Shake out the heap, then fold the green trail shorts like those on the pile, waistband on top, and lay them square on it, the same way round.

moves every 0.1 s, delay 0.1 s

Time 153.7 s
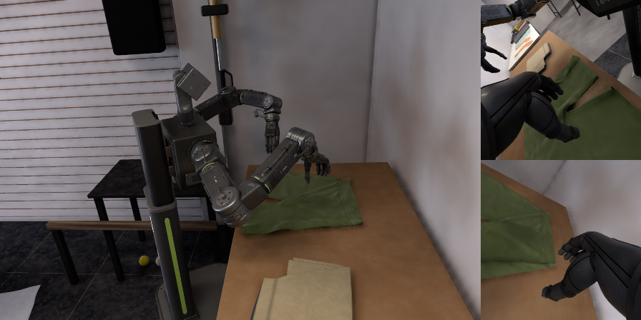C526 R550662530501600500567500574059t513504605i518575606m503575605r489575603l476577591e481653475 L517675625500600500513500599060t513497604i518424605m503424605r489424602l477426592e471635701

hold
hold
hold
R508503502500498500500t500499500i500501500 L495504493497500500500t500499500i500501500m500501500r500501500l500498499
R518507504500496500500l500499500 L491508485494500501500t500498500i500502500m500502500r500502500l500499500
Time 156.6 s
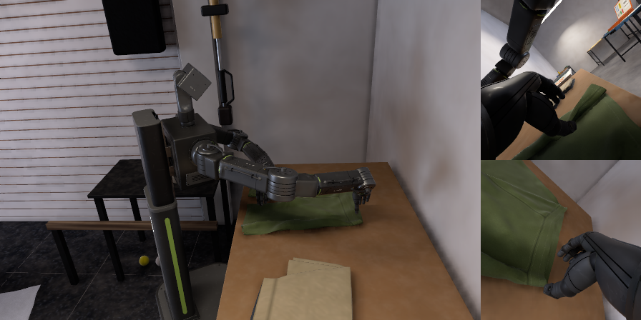C526 R594707547501600503530497595050t513508605i518571606m503571605r490571603l477573592e519651501 L502711569493579439509561578040t513487604i517435605m503434605r489433602l477432592e477685680

hold
hold
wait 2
R498498501 L499499502
R498497502
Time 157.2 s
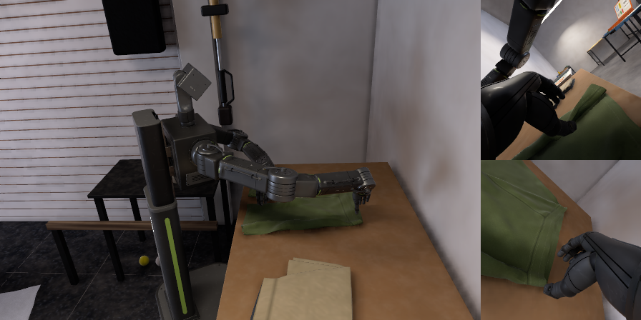C526 R594707546501600503530497595050t513508605i518571606m503571605r490571603l477573592e519651501 L502711569493579439509561578040t513487604i517435605m503434605r489433602l477432592e477685680

hold
hold
hold
R498501500 L500504498
